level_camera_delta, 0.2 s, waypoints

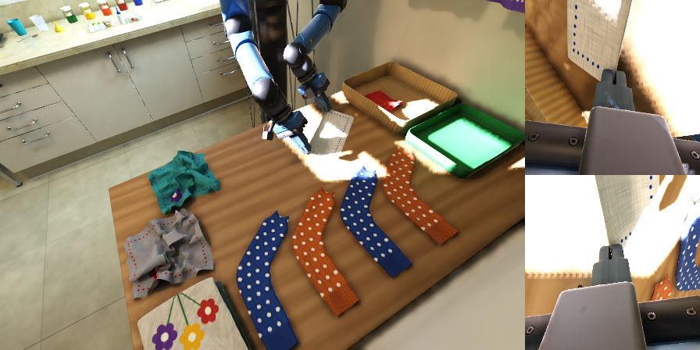R 93 575 576, 53 81 -25, 73 -59 -36, 2. L 192 572 777, 52 81 -25, -73 58 35, 2. Base. Camera 601, -7 77 63, 100 8 0

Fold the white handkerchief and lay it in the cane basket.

R498505501504499508498 L495506503503499506498 B500500500
